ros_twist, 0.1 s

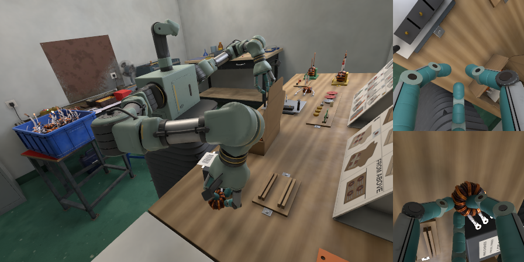R 478 -411 79, -24 6 -97, -77 60 23, 16, tips 0 -15 146, 17 9 146, -12 8 146. L 435 288 153, 29 -20 -93, 85 -39 35, 25, tips 0 20 147, 18 -10 146, -18 -10 147. Base. Camera 650 -725 472, -52 73 -46, 85 50 -16

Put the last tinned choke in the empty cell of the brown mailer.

right_twist: {linear: {x: -0.030, y: 0.098, z: 0.046}, angular: {x: 0.16, y: -0.15, z: 0.68}}
right_gripper: {position: 0.002}
right_thumb: {thumb_x: 0.000, thumb_y: 0.000, thumb_z: 0.000}
right_index: {index_x: 0.000, index_y: 0.000, index_z: 0.000}
right_middle: {middle_x: 0.000, middle_y: 0.000, middle_z: 0.000}
left_twist: {linear: {x: 0.000, y: 0.000, z: 0.000}, angular: {x: 0.00, y: 0.00, z: 0.00}}
left_gripper: {position: 0.026}
left_thumb: {thumb_x: 0.000, thumb_y: 0.000, thumb_z: 0.000}
left_index: {index_x: 0.000, index_y: 0.000, index_z: 0.000}
left_middle: {middle_x: 0.000, middle_y: 0.000, middle_z: 0.000}
cmd_vel: {linear: {x: 0.000, y: 0.000}, angular: {z: 0.00}}
